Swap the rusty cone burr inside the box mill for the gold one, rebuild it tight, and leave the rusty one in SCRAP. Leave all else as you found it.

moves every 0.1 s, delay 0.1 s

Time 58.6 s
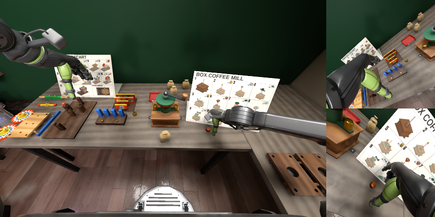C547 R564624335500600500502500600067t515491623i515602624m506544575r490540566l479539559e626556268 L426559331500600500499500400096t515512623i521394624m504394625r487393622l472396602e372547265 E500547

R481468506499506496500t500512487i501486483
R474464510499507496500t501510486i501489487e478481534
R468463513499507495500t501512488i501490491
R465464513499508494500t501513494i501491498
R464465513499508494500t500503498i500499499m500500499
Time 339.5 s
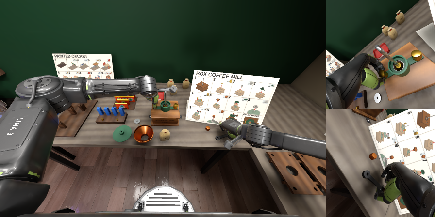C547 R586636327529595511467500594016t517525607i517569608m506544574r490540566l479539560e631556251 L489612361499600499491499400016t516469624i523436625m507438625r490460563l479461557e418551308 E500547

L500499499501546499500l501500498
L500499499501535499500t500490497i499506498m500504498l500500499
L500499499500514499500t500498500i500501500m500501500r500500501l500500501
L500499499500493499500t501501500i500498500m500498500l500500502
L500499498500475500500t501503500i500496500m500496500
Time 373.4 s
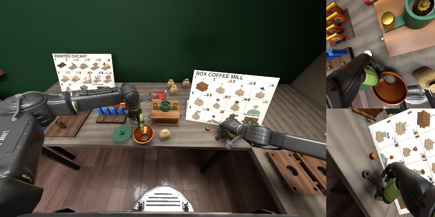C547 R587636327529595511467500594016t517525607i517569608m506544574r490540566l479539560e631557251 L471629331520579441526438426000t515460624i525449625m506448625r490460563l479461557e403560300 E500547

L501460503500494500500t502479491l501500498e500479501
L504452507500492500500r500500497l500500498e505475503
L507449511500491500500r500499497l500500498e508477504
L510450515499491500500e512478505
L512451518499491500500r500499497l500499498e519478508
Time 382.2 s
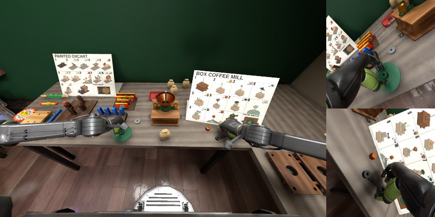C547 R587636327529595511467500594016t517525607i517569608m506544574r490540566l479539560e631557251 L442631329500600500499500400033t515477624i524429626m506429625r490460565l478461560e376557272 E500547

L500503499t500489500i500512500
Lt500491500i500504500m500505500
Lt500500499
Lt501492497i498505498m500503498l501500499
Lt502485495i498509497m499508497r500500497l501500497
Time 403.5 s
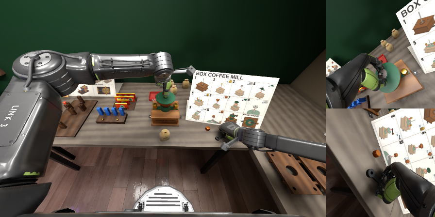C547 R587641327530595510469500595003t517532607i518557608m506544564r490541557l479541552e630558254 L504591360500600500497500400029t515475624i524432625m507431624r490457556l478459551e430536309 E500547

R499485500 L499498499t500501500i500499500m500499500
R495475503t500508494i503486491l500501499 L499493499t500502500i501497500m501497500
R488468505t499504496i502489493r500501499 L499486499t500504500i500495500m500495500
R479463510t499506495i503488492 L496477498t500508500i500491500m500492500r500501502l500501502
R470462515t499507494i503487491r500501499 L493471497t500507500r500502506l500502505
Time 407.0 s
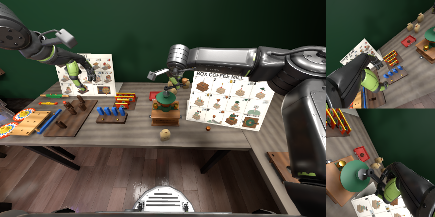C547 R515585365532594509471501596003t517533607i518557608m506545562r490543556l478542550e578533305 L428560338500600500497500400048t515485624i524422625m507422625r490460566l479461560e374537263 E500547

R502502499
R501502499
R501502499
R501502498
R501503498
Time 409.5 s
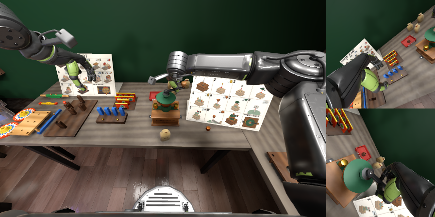C547 R515589365532594509471501596003t517533607i518557608m506545562r490543556l478542550e578535306 L428560338500600500497500400048t515485624i524422625m507422625r490460566l479461560e374537263 E500547

R502499498
Rt498510493i504482487
R502499499
R502500500
R501502500 L502498499
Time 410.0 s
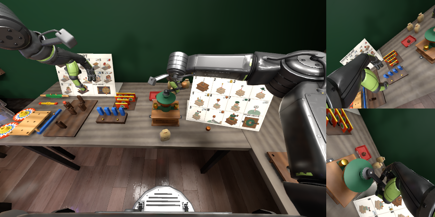C547 R516590364531594509471501596003t517533607i519557608m506545562r490543556l478542550e579535305 L428560338500600500497500400048t515485624i524422625m507422625r490460566l479461560e374537263 E500547

R501503499
R501503498
R501502498
hold
R501499499
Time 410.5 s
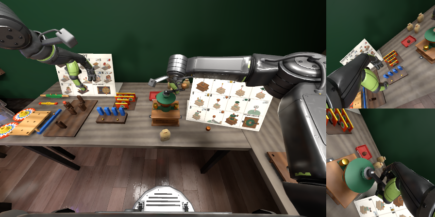C547 R515592364531595509471501596003t517533607i519557608m506545562r490543556l478542550e579536306 L428560338500600500497500400048t515485624i524422625m507422625r490460566l479461560e374537263 E500547

hold
hold
R501499499t499505497i502490494
Rt501500500i500499500
Rt500498500i500502500
R501499498500500500500t500495500i499504500
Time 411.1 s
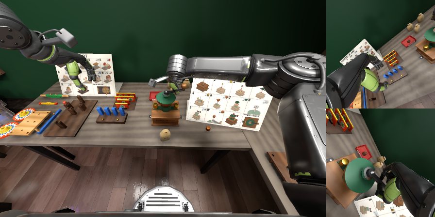C547 R516592365532594509471501596004t517533607i519557609m506545562r490543556l478542550e578536306 L428560338500600500497500400048t515485624i524422625m507422625r490460566l479461560e374537263 E500547

Rt499490500i498512500m500499503r500499502l500499501
R501499499t500494500m500499507r500497504l501498505
Ri499507499m500498507r500499505l500498504
Rm500500506r500499503l501499506 L501499499
R501496499i500500499m500500505r500500502
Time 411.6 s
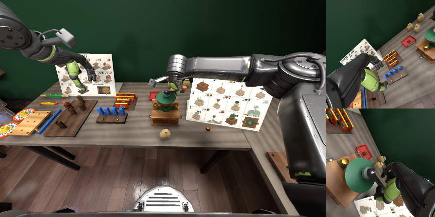C547 R516592365532594509471501596016t517525607i517569608m506543569r490541560l478540554e578536306 L428560338500600500497500400048t515485624i524422625m507422625r490460566l479461560e374537263 E500547

R501491499t500501500r500500502l501499504
R501484499m500500503r500500502l500500502
R501478499r500500502
R501478499r500500502l500500501
R501484498r500500502
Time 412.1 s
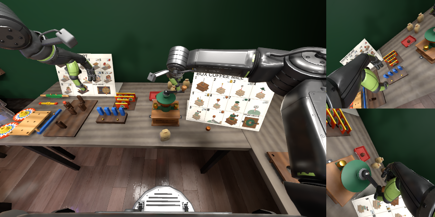C547 R515585365531595509471501596016t517525607i517569607m506543574r490541563l478539559e578533305 L428560338500600500497500400048t515485624i524422625m507422625r490460566l479461560e374537263 E500547

R501489499r500500502
hold
Rr500499501
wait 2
Rt500499501i500501503
Rt501494508i500508511m499501511
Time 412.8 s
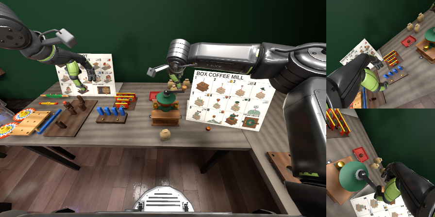C547 R515581365532594509471501596015t517526607i517569608m506543574r490540566l479539560e578531305 L428560338500600500497500400048t515485624i524422625m507422625r490460566l479461560e374537263 E500547

Rt501480516i501522517m498512533
Rt501470515i503531513m499542547
Rt499471508i506526505m501556537
Rt497481501i506514499m502546516
Rt497491499m502527503
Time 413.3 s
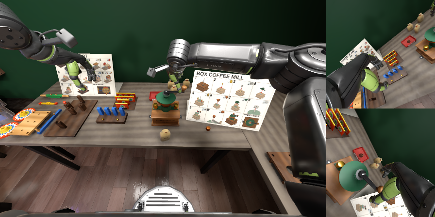C547 R515581365532594509471501596088t518493624i521604625m505589625r490540566l479539560e578531305 L428560338500600500497500400048t515485624i524422625m507422625r490460566l479461560e374537263 E500547

hold
hold
hold
R503492498500501501500t500516501i500491499m500489499
R506484496500502502500i500491499
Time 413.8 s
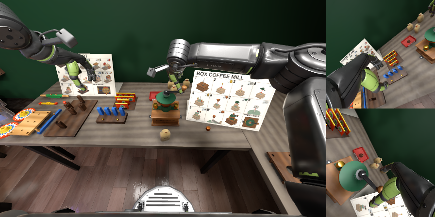C547 R516581364532595509471501596096t515488623i523601626m507605626r490540566l479539560e578531305 L428560338500600500497500400048t515485624i524422625m507422625r490460566l479461560e374537263 E500547

R516478491500503503500t500514500i500491499m500489499
R526477485499504504500t500512500i501490500m500488500
R536482480499504505500t500514500i500486500m500488500
R542491476499505505500t500514500i500487500m500488500
R545500475499505505500t500511500i500488500m500488500
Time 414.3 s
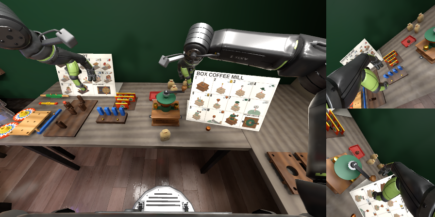C547 R528571358525597506478500597055t515513624i524582625m507585625r490540566l479539560e590528299 L428560338500600500497500400048t515485624i524422625m507422625r490460566l479461560e374537263 E500547

R544508475499505505500t500502500i500495500m500488500
R541517477499505506500t500501500i500495500m500495500
R539524478499505506500t500502500i500497500m500496500
R536531480499505505500
R531536482499505505500t500503500m500497500e527521473
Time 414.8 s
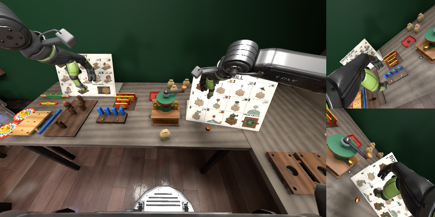C547 R550580345515599503487499599037t515520624i524572625m507573625r490540566l479539560e612535284 L428560338500600500497500400048t515485624i524422625m507422625r490460566l479461560e374537263 E500547

R526540485499505505500t501512498i499493499m500493499r500501498l500500498e522518475
R522543487499505505500t500505499i500497499m500498499r500501500l501500500e518520478
R518545489499505505500t499498500i500501500m500502500r500500501
R514547492500505505500t499494501m500504501l500500501
R511548494500505505500
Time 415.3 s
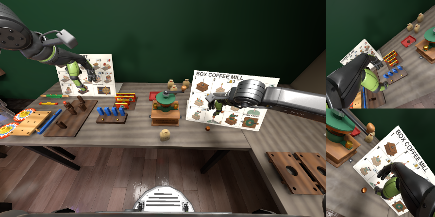C547 R562604339506600501497500600030t515525624i523569625m507570625r490540566l479539559e624547271 L428560338500600500497500400048t515485624i524422625m507422625r490460566l479461560e373537264 E500547

R508548495500505505500
R505544497500503503500
R502538498
R501528498
R500518499
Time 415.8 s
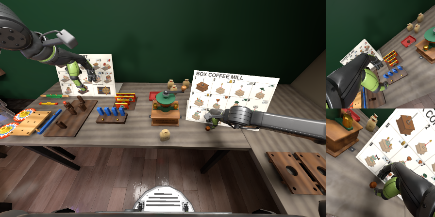C547 R565628337500600500502500600034t515523624i523571625m507571625r490540566l478539560e625557269 L428560338500600500497500400048t515485624i524422625m507422625r490460566l479461560e373537264 E500547

R500508499
hold
R500499499
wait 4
R499499500
hold
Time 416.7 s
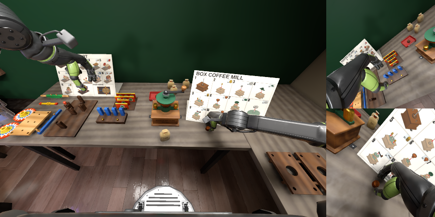C547 R565632337500600500502500600034t515523624i523571625m507571625r490540566l478539560e625559269 L428560338500600500497500400048t515485624i524422625m507422625r490460566l479461560e373537264 E500547

hold
hold
R501504500
R502510500
R502512500e498500504
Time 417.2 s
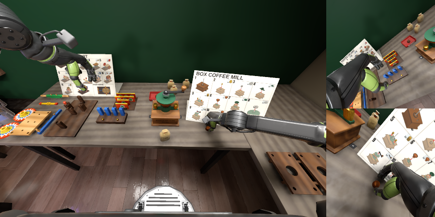C547 R565633337500600500502500600034t515523624i523571625m507571625r490540566l478539560e624560270 L428560338500600500497500400048t515485624i524422625m507422625r490460566l479461560e374537264 E500547

R501510500500500500500t500506500i500495500m500494500e498500504
R500506500t500512500i500489500m500488500
Rt500512500i500489500m500488500
Rt500501500i500501500m500500499
Rt501508497i500499499m499498498r500500498l501500499
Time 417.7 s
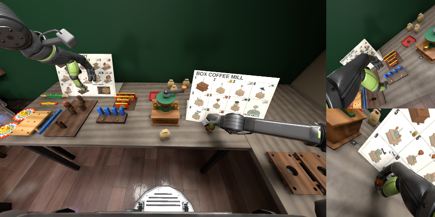C547 R565637338500600500502500600019t515529625i524562626m507563626r490540566l478539560e624560271 L428560338500600500497500400048t515485624i524422625m507422625r490460566l479461560e374537264 E500547

Rt502514495i499496498m499494496r500500497l501500497
Rt502516495i499493498m499492497
Rt501514496i499492498m500490497r500500497l501500497
Rt500508498i499495499m500493498r500500497l501500497
Rr500500497
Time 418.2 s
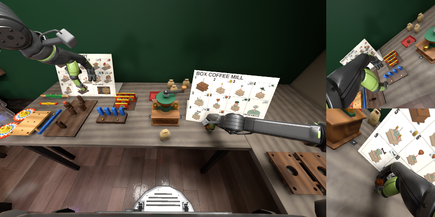C547 R565637338500600500502500600017t516532624i524563625m506564625r490540563l479539556e624560271 L428560338500600500497500400048t515485624i524422625m507422625r490460566l479461560e374537264 E500547

Rr500500497l500500498
R500498500m500494498r500500497l500500498
R500491499
R499481499500499500500
R498469499500496500500t499510497r499501498l500501499
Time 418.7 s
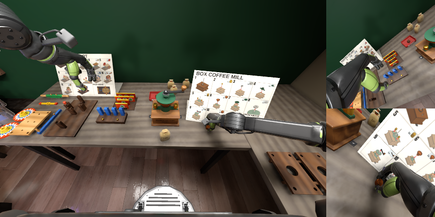C547 R565635338500600500502500600017t515531624i523563625m506564625r491540559l479539553e624560271 L428560338500600500497500400048t515485624i524422625m507422625r490460566l479461560e373537264 E500547

R495460501500492500500
R489454503500488500500
R483452506500486500500r500501499l500501499
R477452508499485500500
R473454510499486500500
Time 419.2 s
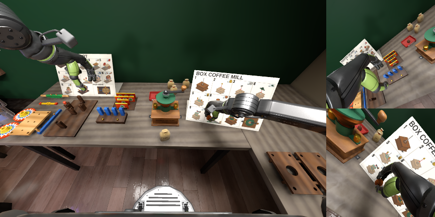C547 R559612340500600500483500598017t514531624i523563625m506564625r490541557l478541552e625552269 L428560338500600500497500400048t515485624i524422625m507422625r490460566l479461560e373537264 E500547

R470457511500486500500r500502499l500501499e487479519
R467459512500486501500
R464461513500486501500
R462464513500485500500
R461467514500485500500
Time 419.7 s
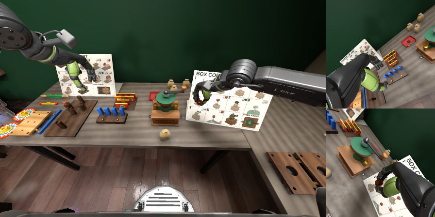C547 R541590347500600499457501590017t514531624i523563625m506564625r490543556l478542550e617542280 L428560338500600500497500400048t515485624i524422625m507422625r490460566l479461560e374537264 E500547

R460469515500486500500
R458472516501486501500
R456475516501486501500
R455482516500486500500t501510497m500493497e461491525
R456489515500487500500t501512497i499495498
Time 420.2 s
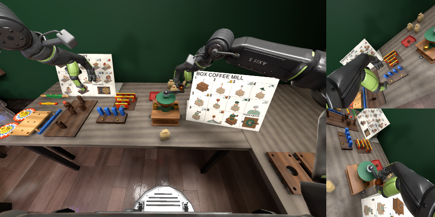C547 R518575355500600499434501575017t514531624i523563625m506564625r490543556l478542550e600535294 L428560338500600500497500400048t515485624i524422625m507422625r490460566l479461560e374537263 E500547

R463500513t501514496i499494498m500492497
R474511509501498501500t501515496i499493498
R487517504i499494498
R496516501t501512497i500495499
R500509499t500509497i500496499m499494497
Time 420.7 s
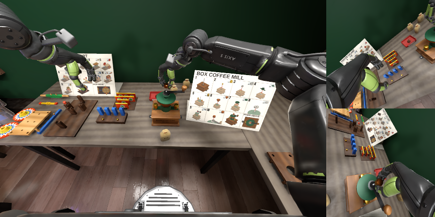C547 R503579361500600499427501568017t515531624i523563625m507564625r490543556l478542550e586536303 L428560338500600500497500400048t515485624i524422625m507422625r490460566l479461560e374537263 E500547

R501502499
hold
Rm500494498
hold
hold
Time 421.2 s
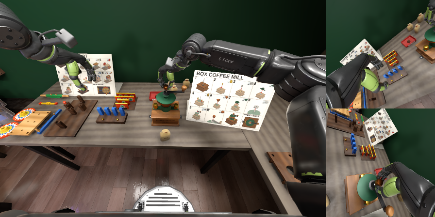C547 R503581361500600500427500568017t514531624i524562625m506564625r490543556l478542550e585537304 L428560338500600500497500400048t515485624i524422625m507422625r490460566l479461560e374537263 E500547

R502499499
R503499498
hold
hold
hold
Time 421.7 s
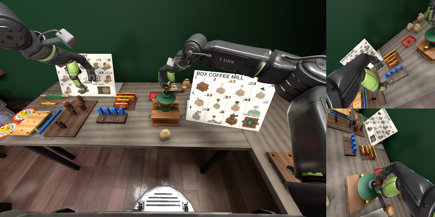C547 R503581361500600500427500568017t514531624i524562625m506564625r490543556l478542550e586537303 L428560338500600500497500400048t515485624i524422625m507422625r490460566l479461560e374537263 E500547

R500499500
R499499501
R498500501
R499501500
R501503499
R501504498
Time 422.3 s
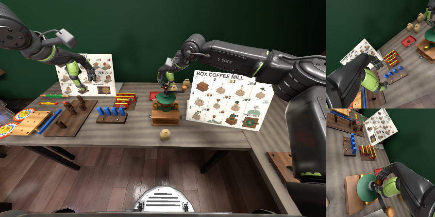C547 R502581361500600500427500568017t514531624i524562625m506564625r490543556l478542550e585537304 L428560338500600500497500400048t515485624i524422625m507422625r490460566l479461560e374537263 E500547

R501504498
R501503499
R501504499
R501505499t501510497
R501498499t502512497i499495498m500493497
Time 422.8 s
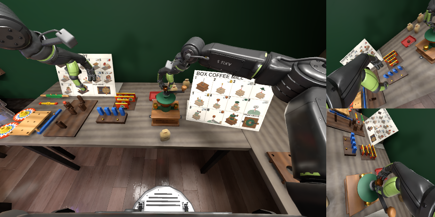C547 R502583361499600500427500568017t514531624i524562625m506564625r490543556l478542550e585538304 L428560338500600500497500400048t515485624i524422625m507422625r490460566l479461560e374537263 E500547

Rt502513497m500492497
R501499499
hold
hold
hold
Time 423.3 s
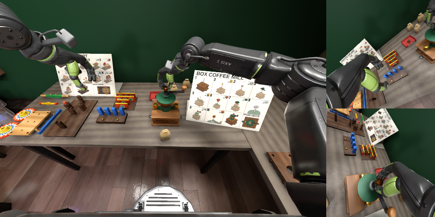C547 R502583361500600500427500568017t515531624i524562625m507564625r490543556l478542550e585538304 L428560338500600500497500400048t515485624i524422625m507422625r490460566l479461560e374537263 E500547

Rt500509497i499496499m500494498
R501498499
R502497499
R502497498
R502498497
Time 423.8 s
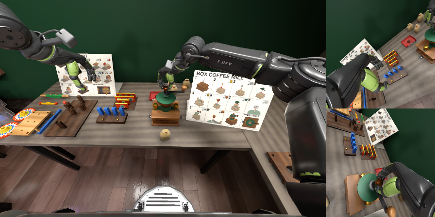C547 R502583361500600500427500568017t515531624i524562625m507564625r490543556l478542550e585538304 L428560338500600500497500400048t515485624i524422625m507422625r490460566l479461560e374537263 E500547

R501501498
R501504499
R501505499
R501499499t501511497
Rt501512497i499495499m499493498
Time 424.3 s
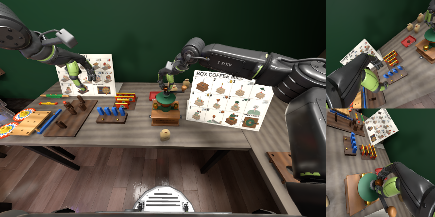C547 R502583361499600500427500568017t515531624i524562625m507564625r490543556l478542550e585539304 L428560338500600500497500400048t515485624i524422625m507422625r490460566l479461560e374537264 E500547

Rm499493497
hold
hold
hold
hold
R502499499t501510498i499497499m500495498
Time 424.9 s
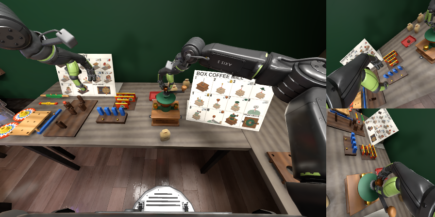C547 R502583361500600500427500568017t515531624i524562625m506563625r490543556l478542550e585538304 L428560338500600500497500400048t515485624i524422625m507422625r490460566l479461560e374537263 E500547

R502498499
R501497498t501510497
R501498497m500494498
R501500497
R501502498
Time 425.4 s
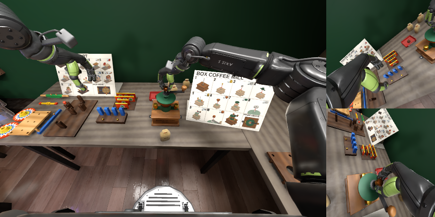C547 R503583360500600500427500568017t515531624i523563625m506564625r490543556l478542550e586538304 L428560338500600500497500400048t515485624i524422625m507422625r490460566l479461560e374537263 E500547

R501504498
R501505499
R500503499
R501499499t500511497i500496499
Rt500513496i500495498
Rm500494498
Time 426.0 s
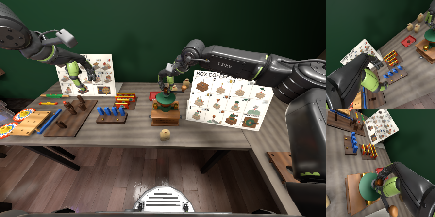C547 R503585360500600500427500568017t515530624i523562625m506563625r490543556l478542550e586539304 L428560338500600500497500400048t515485624i524422625m507422625r490460566l479461560e374537263 E500547

Rt500514496
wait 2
Rt499513497i499496499
R500499499500510500500t499511497m500495498
R500500499500525500500
R500500499500537500500i499497499
R501499500500544500500t502512496i499497499m499494498
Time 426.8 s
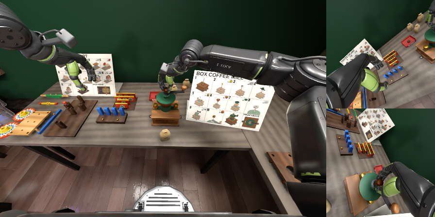C547 R502585360500600499440500580017t513531624i524561624m507563625r490543556l478542550e585536304 L428560338500600500497500400048t515485624i524422625m507422625r490460566l479461560e374537263 E500547

R501499500500547500500t502514496i499496499m499493498
R501500500500547500500t503515496i499495499m499492498
R501500500500547500500t502516495i499494498m500491497
R501500500500548499500
R501500500500548499500t502516495m500492497
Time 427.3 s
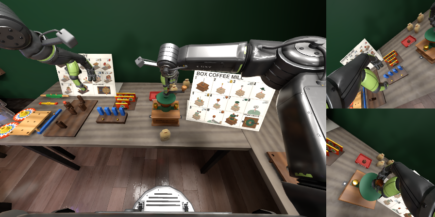C547 R503585361499600500521501598017t514531624i523561625m506563625r490543556l478542550e569528306 L428560338500600500497500400048t515485624i524422625m507422625r490460566l479461560e374537264 E500547

R501500500500547500500
R502501500500547500500
R502501500500547500500
R502500499500545500500
R502501499500541500500
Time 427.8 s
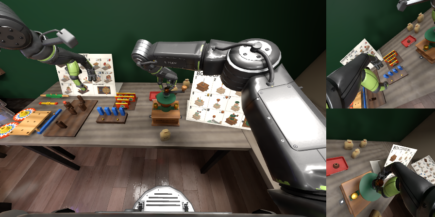C547 R503585361500600500589500545016t513530624i523561624m507563625r490543556l478542550e545531308 L428560338500600500497500400048t515485624i524422625m507422625r490460566l479461560e374537264 E500547

R502501499500529500500
Rt504517495i499496499
hold
R501501499500500501500
hold
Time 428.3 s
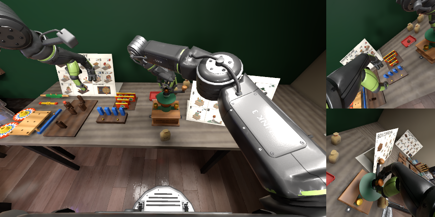C547 R503585361500600500600499504017t514531624i523561624m507563625r490543556l478542550e532536306 L429560338500600500497500400048t515485624i524422625m507422625r490460566l479461560e375537264 E500547

Rt502516495
R502501499499489500500t501508498i500497499m500496499
R502500498499474501500t500499500i500501500m500501500e529492506
R502500498499462501500t500498500i500502500m500503500
R502500499500451501500t499496500i500504500m500505500e549489504
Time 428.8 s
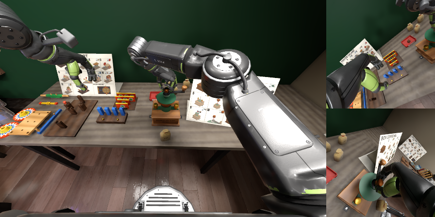C547 R503585361500600500598500520018t515530624i523562625m507563625r490543556l478542550e538535307 L429560338500600500497500400048t515485624i524422625m507422625r490460566l479461560e375537264 E500547

R501499499500445501500
R501498498500443501500i500502500e556498499
R500498497500443501500
R500499498499443501500t500499500
R500499499500444501500t500505500i501498501m500496500r500497510l501497509
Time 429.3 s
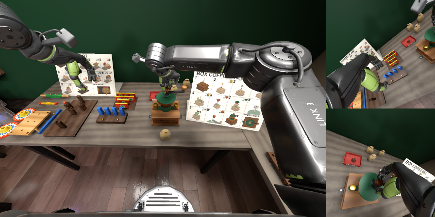C547 R503585361500600499537501593026t515526624i523566625m507568625r490543556l478542550e566531308 L428560338500600500497500400048t515485624i524422625m507422625r490460566l479461560e374537264 E500547

R501499499500447501500
R501499498500449501500i500497500m500496500
R501498499500452502500t500499500i500496500m500496500
R501498500501461502500t500504499i499498500m500499500e513514498
R500498499501492501500t501510497i499495498m500497498r500501498l500501498
